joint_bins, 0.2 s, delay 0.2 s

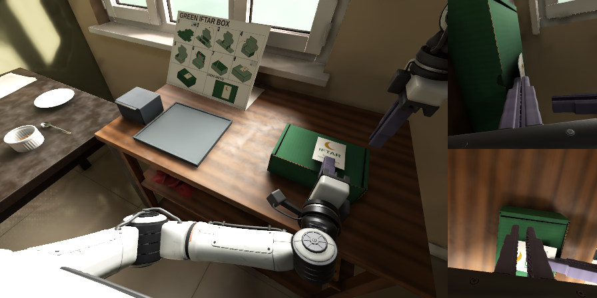R joints 108 29 -110 66 -71 87 -45, 578 -229 147, 0 0 -100, -98 21 0, 12. L joints 35 -2 -77 96 140 76 -18, 520 -135 93, 96 -20 -19, 19 -4 98, 0. Torso joints 290. Base. Head 17 47. Camera 146 23 478, 65 20 -73, 29 -96 0

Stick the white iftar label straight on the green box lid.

121 109 130 113 128 125 132 25 128 127 128 127 127 129 128 0 128 128 128 128 128 128
